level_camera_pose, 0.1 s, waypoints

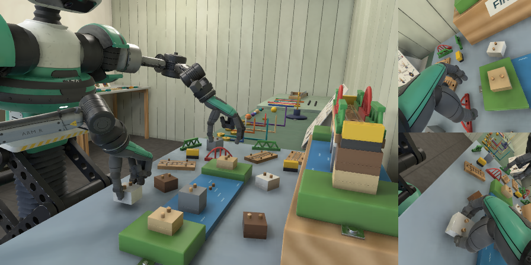R -158 290 629, 0 100 0, 38 0 92, 39, tips 15 19 124, 23 73 126, 7 73 125, -10 40 61, -21 39 55. L 85 231 887, 1 100 0, -100 1 7, 65, tips 15 -7 124, 24 -86 125, 6 -87 125, -10 -41 66, -21 -39 59. Base. Camera 331, 1 23 97, 100 -2 0
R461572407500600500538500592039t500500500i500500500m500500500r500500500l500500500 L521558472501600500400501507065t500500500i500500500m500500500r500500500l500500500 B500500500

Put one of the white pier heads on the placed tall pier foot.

R467565406500600500538500592025t501514498i499492499m500494498r500500498l501501499 L520559481501600500400501492065m500501500 B500499500
